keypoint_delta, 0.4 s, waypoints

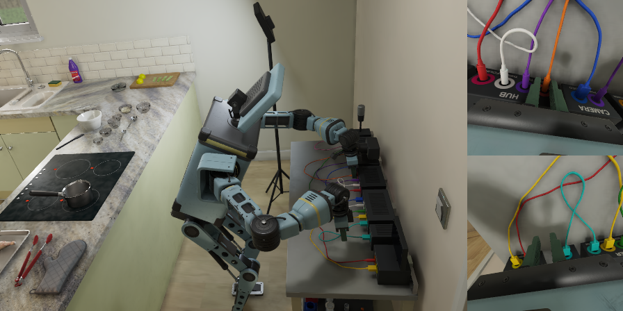R 281 1146 1152, 13 99 -2, 14 0 99, 20. L 433 1189 1601, 13 99 -1, 14 -1 99, 19. Base. Camera 1239, -7 53 84, 99 13 0

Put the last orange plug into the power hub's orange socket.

R500500500 L487480503500499499500499499 B500500500
